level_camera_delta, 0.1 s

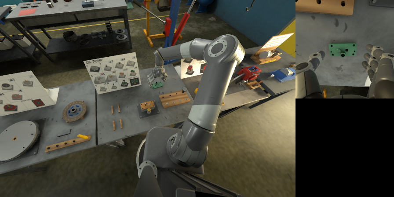R 88 718 599, 0 100 -1, -96 -1 -29, 121, tips 0 -73 176, 30 71 178, 0 71 178, -30 71 177. Base. Head 8 60. Camera 791, 0 87 50, 100 0 0

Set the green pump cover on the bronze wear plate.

R502508507501492500501t500499500i500500500m500501500r500500500 B500500500 E500500
